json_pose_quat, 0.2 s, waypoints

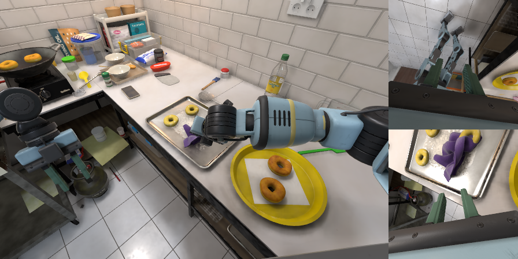R 562 -82 954, 58 10 -81, -27 -91 -31, 30. L 404 275 990, -38 -28 -88, 60 -80 0, 41. Base. Head -6 45. Camera 152 -8 1392, 71 -7 -70, -10 -99 0
{"right": {"position": [0.562, -0.082, 0.954], "rotation": [0.108, -0.934, 0.179, -0.290], "gripper": 0.030}, "left": {"position": [0.404, 0.275, 0.990], "rotation": [0.075, 0.920, 0.309, -0.231], "gripper": 0.041}, "base": [0.000, 0.000, 0.000], "head": [-0.101, 0.779]}

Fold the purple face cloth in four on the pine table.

{"right": {"position": [0.573, -0.074, 0.921], "rotation": [0.123, -0.915, 0.207, -0.323]}, "left": {"position": [0.404, 0.276, 0.990]}}
